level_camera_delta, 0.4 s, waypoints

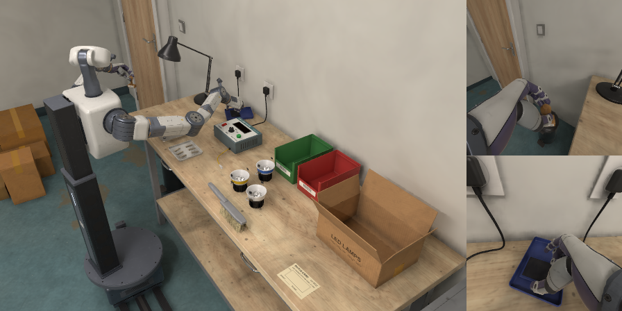R -17 1110 2128, -7 85 52, 99 0 13, 48, tips 15 3 124, 15 89 126, 6 43 70, -10 41 60, -22 40 55. L -652 976 2308, 61 79 3, -12 13 -98, 20, tips 15 -28 124, 24 -62 125, 6 -64 126, -10 -42 58, -22 -41 53. Base. Camera 1161, -1 56 83, 100 3 0

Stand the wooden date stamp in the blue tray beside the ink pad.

R491429502511500502501t500500500i500500500m500500503r500500503l500500503 L500500499499500500486t500493499i499502499m501504498r500501501l501501501 B500500500
